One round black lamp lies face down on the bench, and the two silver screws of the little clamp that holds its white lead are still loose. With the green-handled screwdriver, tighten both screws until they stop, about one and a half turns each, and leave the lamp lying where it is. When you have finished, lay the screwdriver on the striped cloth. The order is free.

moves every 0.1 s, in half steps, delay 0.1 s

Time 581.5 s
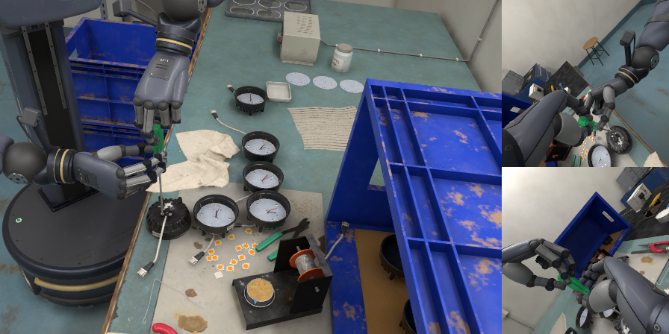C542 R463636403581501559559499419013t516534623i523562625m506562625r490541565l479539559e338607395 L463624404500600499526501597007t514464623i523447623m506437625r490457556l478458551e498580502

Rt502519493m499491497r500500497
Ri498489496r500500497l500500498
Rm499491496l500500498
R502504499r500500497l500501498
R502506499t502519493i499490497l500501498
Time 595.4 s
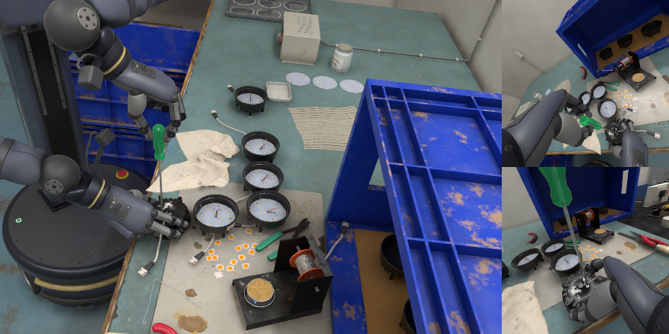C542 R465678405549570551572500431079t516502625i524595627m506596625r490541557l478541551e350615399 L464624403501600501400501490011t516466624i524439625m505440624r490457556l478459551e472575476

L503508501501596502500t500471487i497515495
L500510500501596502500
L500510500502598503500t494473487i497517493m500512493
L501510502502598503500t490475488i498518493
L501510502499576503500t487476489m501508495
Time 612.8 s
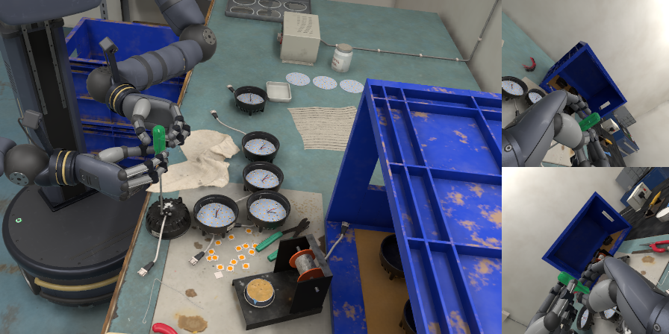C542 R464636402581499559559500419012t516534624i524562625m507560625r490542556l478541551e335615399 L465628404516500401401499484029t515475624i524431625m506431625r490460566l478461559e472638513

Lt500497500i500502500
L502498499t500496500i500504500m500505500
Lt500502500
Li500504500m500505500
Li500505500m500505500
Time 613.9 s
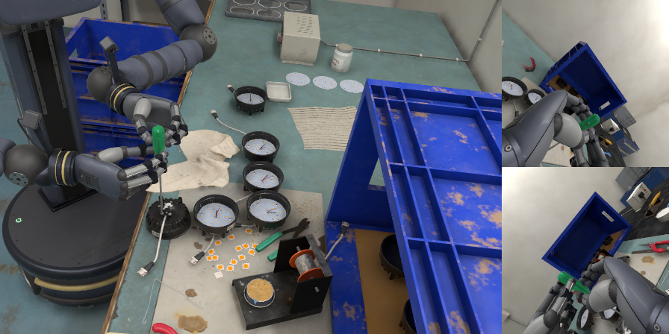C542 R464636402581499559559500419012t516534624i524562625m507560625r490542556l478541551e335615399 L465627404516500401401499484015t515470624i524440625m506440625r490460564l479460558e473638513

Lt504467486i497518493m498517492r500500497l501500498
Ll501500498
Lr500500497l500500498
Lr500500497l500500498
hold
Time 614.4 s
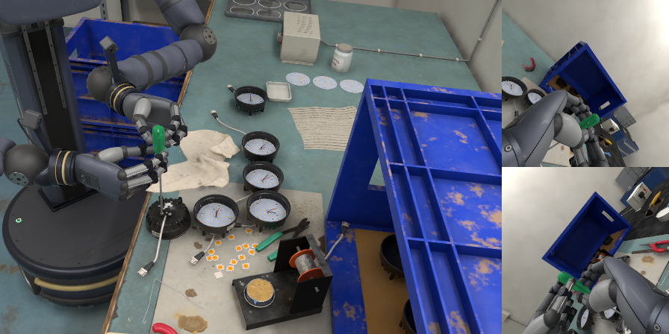C542 R464636402581499559559500419012t516534624i524562625m507560625r490542556l478541551e335615399 L465627404516500401401499484015t514470624i524440625m505440625r490460560l479460555e473638513

Li497517493r500499497l500499498
hold
L500504500
Rt500515495i499493498m499493497r500501500 L500508500r500499499l500499499
Rt500505498i499497499m500497499
Rt500499500i500501500m500501500r500499500
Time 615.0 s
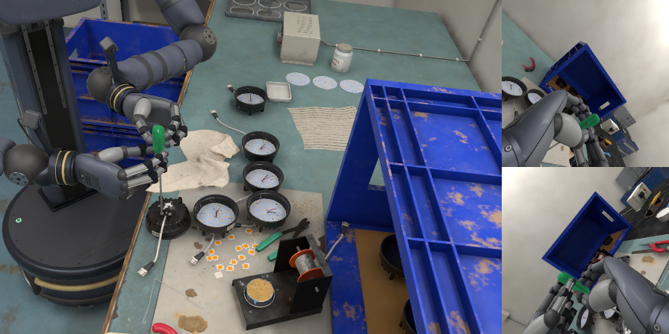C542 R464636402581499559559500419012t516534624i524562625m507560625r490542556l478541551e335615399 L465627404516499401401500484015t515470624i523440625m505440625r490459557l478459552e473638513

Rt500498500i500502500m500502500r500499500 Lr500499499l500499499
Rt500497500i500504500m500503500
Rt500496500i500504500m500504500
Rt499494500i500505500m500506500r500499504l500499501
Rm499505500l500498505
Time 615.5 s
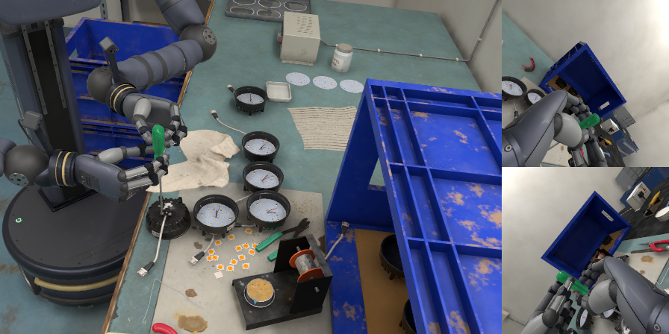C542 R464636402581500559559500419021t516529624i524566625m507564625r490541556l478541551e335615399 L465627404516499401401500484015t515470624i524440625m505440625r490458556l478458551e472638513

Rr500499507l500499504
Rl500499503
Rr500500504l500500502 Lt503467486r499499500
R498500501r500500502 L497508502499500498500
R494500502r500500502l501500502 L493508504498500497500e488512508
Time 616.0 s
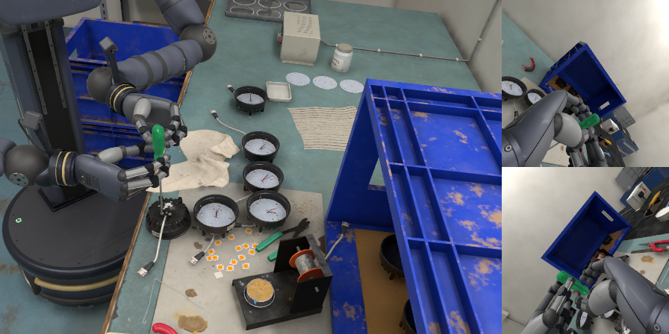C542 R464636402581500559559500419028t516525624i524569625m506568625r490540564l478540556e335615399 L465627404516499401401500484015t515470624i523440625m505440625r490458556l478458551e472638513

R494500502 L493508504
Rl500500502 L497506502502500499500
Rl500500502
hold
R499502498498500501500t499495500i499504500m500505500
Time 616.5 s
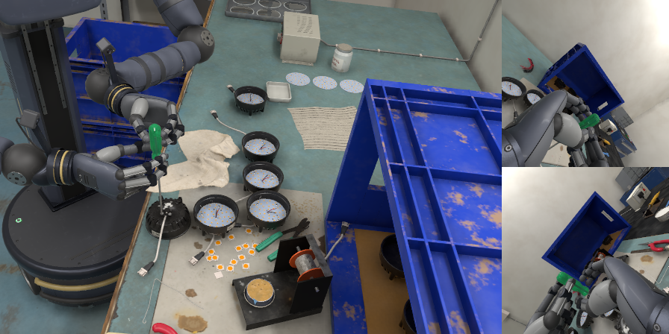C542 R463636402581500559559500419028t516525624i524569625m506568625r490540566l478539559e334616399 L463627405516498401401502484015t515470624i524440625m505440625r490457556l478458551e471639514

R490508492494498506500t499487500i499513500m500513500
R484514487491498511500t499479500i500521500m500521500
R482518483488496515500t500474500i500525500m500525500
R484522487485494517500t501476500i500523500m500526500
R491522489483494518500t501483499
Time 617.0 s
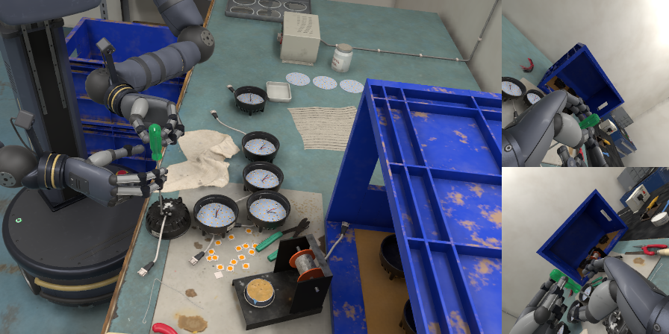C542 R459640400579511560561499421076t515502625i524593626m506593626r490540566l478539560e333611398 L463627405516498401401502484015t514470624i524440625m505440625r490457556l478458551e471639514

R497524495483496518500t500490498
R502524499483496518500t500496499i500504499
R504524502484494520500 Lt502467486
R507522503484494520500
R508524502483494518500
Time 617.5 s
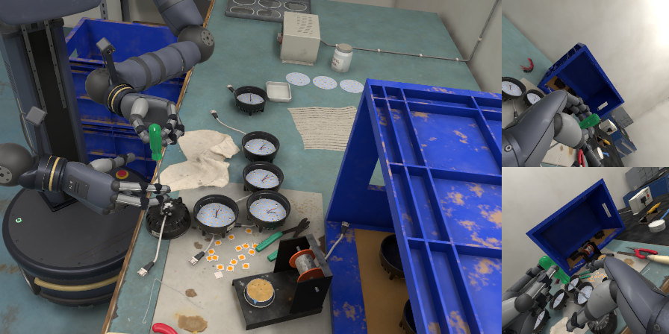C542 R458647399572533561565498424096t515488623i524606624m506606625r490540566l478539560e334605395 L463627405516498401401502484015t514470624i524440625m505440625r490457556l478458551e471639514

R511524505483496518500
R511524505483496518500
R510526508484494520500
R511526505484494520500
R512526507483494518500
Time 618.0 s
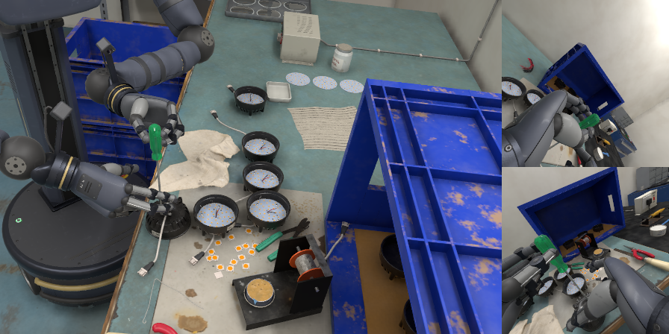C542 R461655401561555557569499428096t515488623i524606624m506606625r490540566l478539560e341599392 L463627405516498401401502484015t514470624i524440625m505440625r490457556l478458551e471639514

R512530507483496518500
R513536508483496518500
R514544510485496517500
R511542509491496511500
R509538506
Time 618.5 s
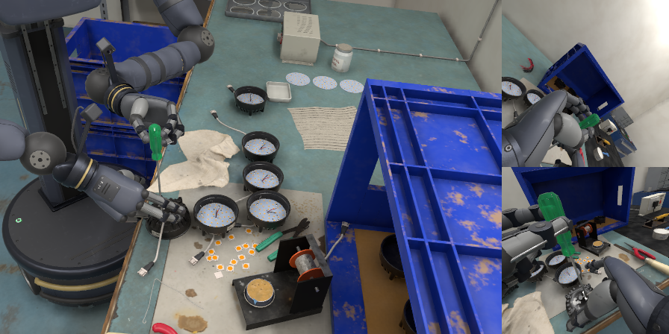C542 R463664403550570551572499430096t515488623i524606624m506606625r490540566l478539560e347600393 L463627405516498401401502484015t514470624i524440625m505440625r490457556l478458551e471639514

R505530504
R505526504
R505526504
R506530506
R505534504
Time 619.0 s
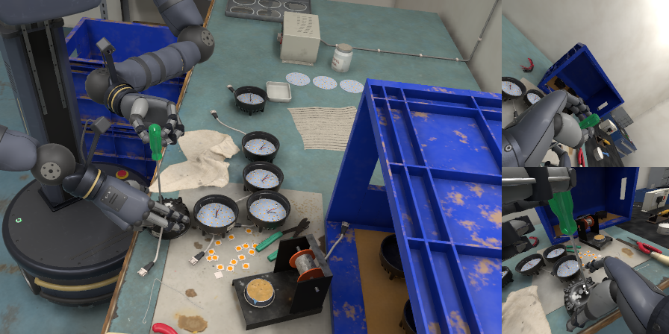C542 R465673404549571551572500431096t515488623i524606624m506606625r490540566l478539560e351607395 L463627405516498401401502484015t514470624i524440625m505440625r490457556l478458551e471639514

R505532504
R504526502
R502520499
Lt501467485m501517491
R500504500
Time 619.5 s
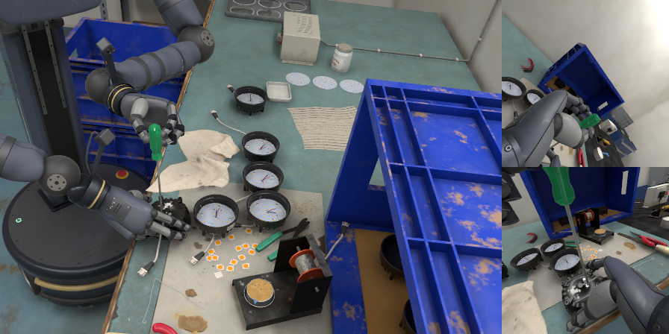C542 R465679405549571551572500431096t515488623i524606624m506606625r490540566l478539560e352610397 L463627405516498401401502484015t514470624i524440625m505440625r490457556l478458551e471639514

hold
Rt500504501i500495501m500495500 Lm497515493
hold
Rt500505501i500495501
Rt500507500i500494500m500495500
